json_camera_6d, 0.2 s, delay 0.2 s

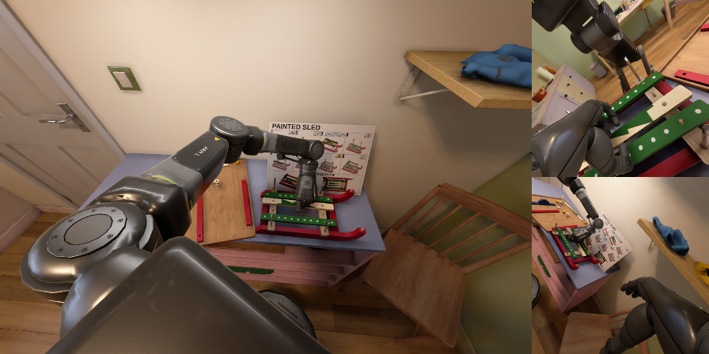R 600 95 245, 0 66 75, -35 -71 62, 96, tips 15 -12 123, 21 106 124, 4 106 125, -13 107 122, -28 104 102. L 127 108 698, -1 66 75, 11 -75 66, 19, tips 17 -23 107, 18 -69 108, 7 -45 64, -10 -42 57, -22 -41 52. Base. Head 34 49. Camera 659, 0 -66 -75
{"right": {"position": [0.600, 0.095, 0.245], "rotation": [-0.936, 0.267, -0.228, -0.351, -0.706, 0.615], "gripper": 0.096, "thumb": [0.015, -0.012, 0.123], "index": [0.021, 0.106, 0.124], "middle": [0.004, 0.106, 0.125], "ring": [-0.013, 0.107, 0.122], "little": [-0.028, 0.104, 0.102]}, "left": {"position": [0.127, 0.108, 0.698], "rotation": [-0.993, -0.093, 0.068, 0.115, -0.747, 0.655], "gripper": 0.019, "thumb": [0.017, -0.023, 0.107], "index": [0.018, -0.069, 0.108], "middle": [0.007, -0.045, 0.064], "ring": [-0.010, -0.042, 0.057], "little": [-0.022, -0.041, 0.052]}, "base": [0.000, 0.000, 0.000], "head": [0.601, 0.849]}

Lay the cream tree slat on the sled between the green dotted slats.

{"right": {"position": [0.600, 0.095, 0.245], "rotation": [-0.936, 0.267, -0.228, -0.351, -0.706, 0.616], "gripper": 0.096, "thumb": [0.015, -0.012, 0.123], "index": [0.021, 0.106, 0.124], "middle": [0.004, 0.106, 0.125], "ring": [-0.013, 0.107, 0.122], "little": [-0.028, 0.104, 0.102]}, "left": {"position": [0.127, 0.104, 0.693], "rotation": [-0.993, -0.093, 0.068, 0.115, -0.747, 0.655], "gripper": 0.020, "thumb": [0.017, -0.022, 0.107], "index": [0.017, -0.072, 0.107], "middle": [0.007, -0.044, 0.074], "ring": [-0.010, -0.040, 0.062], "little": [-0.021, -0.039, 0.058]}, "base": [0.000, 0.000, 0.000], "head": [0.599, 0.849]}
